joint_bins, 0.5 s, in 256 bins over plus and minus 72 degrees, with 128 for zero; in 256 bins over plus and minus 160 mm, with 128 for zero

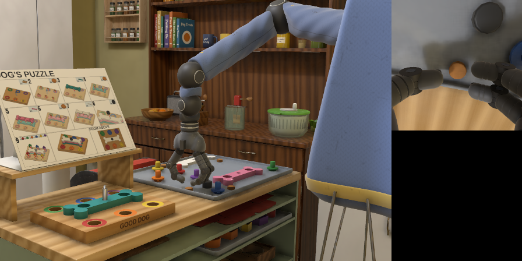R joints 105 31 -124 110 -61 3 -20, 707 -151 912, 0 0 -100, -99 -11 0, 32, tips 0 -28 159, 15 26 160, -15 26 160. Torso joints 766. Base. Camera -245 1116 1338, 58 -80 -15, -81 -59 1

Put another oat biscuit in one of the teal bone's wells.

125 127 127 126 130 125 127 34 128 134 128 128 124 128 128 124 128 128 128 128 128
